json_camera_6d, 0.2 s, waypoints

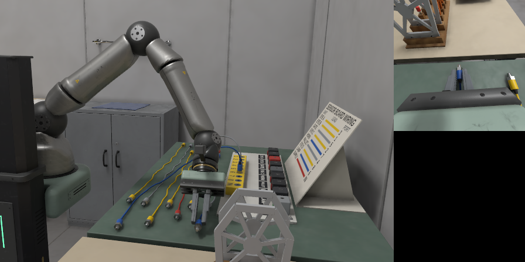R 5 212 827, -11 80 -59, -99 -5 12, 14. Base. Camera 413, 3 -98 -21
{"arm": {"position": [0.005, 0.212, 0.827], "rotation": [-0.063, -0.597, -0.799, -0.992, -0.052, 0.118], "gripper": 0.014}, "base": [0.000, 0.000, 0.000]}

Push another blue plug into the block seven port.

{"arm": {"position": [0.007, 0.172, 0.824], "rotation": [-0.070, -0.527, -0.847, -0.992, -0.051, 0.114], "gripper": 0.000}, "base": [0.000, 0.000, 0.000]}
